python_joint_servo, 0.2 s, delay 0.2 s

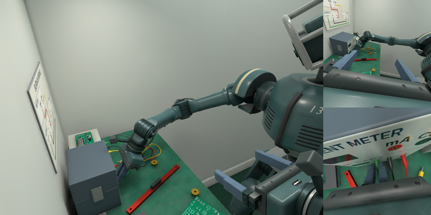R joints 56 40 -54 87 -135 73 34, 624 -247 52, 54 3 -84, 6 -100 0, 10. L joints 39 37 -13 117 -70 72 -29, 407 86 300, 6 -98 -21, -100 -7 3, 110. Torso joints 383. Base. Camera 681 299 586, -36 -83 -43, -91 40 -2
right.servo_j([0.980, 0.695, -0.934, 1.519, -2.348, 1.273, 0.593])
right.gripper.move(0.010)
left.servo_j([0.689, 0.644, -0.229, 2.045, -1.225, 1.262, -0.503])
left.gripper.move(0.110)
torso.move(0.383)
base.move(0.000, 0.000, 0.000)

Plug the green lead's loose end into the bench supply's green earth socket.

right.servo_j([0.960, 0.712, -0.929, 1.551, -2.369, 1.247, 0.612])
right.gripper.move(0.000)
base.move(0.000, 0.000, 0.001)
